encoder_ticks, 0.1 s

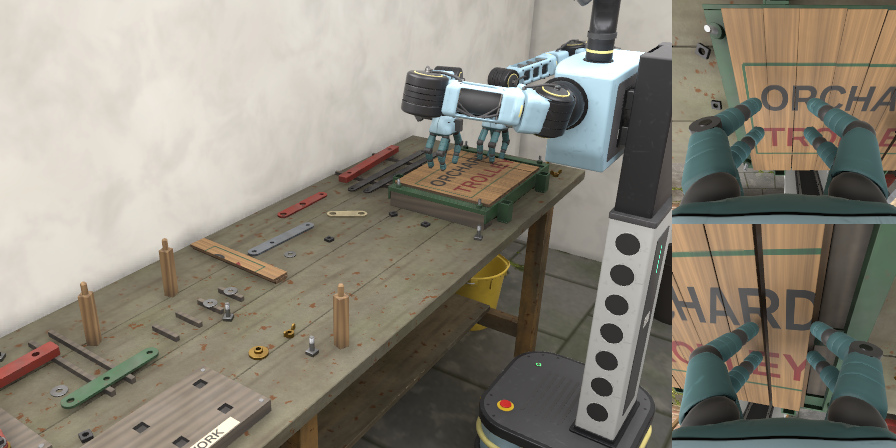R joints 84 55 -93 130 -96 76 -17, 358 -120 898, 0 18 -98, 2 -98 -18, 53, tips 19 -34 131, 19 35 131, -19 35 131, -19 -33 131. L joints 103 43 -103 120 -84 82 -14, 389 115 946, 0 0 -100, 0 -100 0, 46, tips 19 32 131, 19 -31 131, -19 -31 131, -19 32 131. Torso joints 674. Base. Camera -458 1694 1593, 55 -72 -42, -80 -60 -1
3004,2672,986,3523,961,2913,1859,53,19,-34,131,19,35,131,-19,35,131,-19,-33,131,3221,2532,880,3415,1098,2980,1892,46,19,32,131,19,-31,131,-19,-31,131,-19,32,131,674,0,0,2048

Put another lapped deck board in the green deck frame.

3004,2659,988,3521,959,2914,1870,52,19,-34,131,19,35,131,-19,34,132,-19,-33,131,3221,2532,880,3415,1098,2980,1892,46,19,31,131,19,-31,131,-19,-30,131,-19,31,131,674,0,0,2048
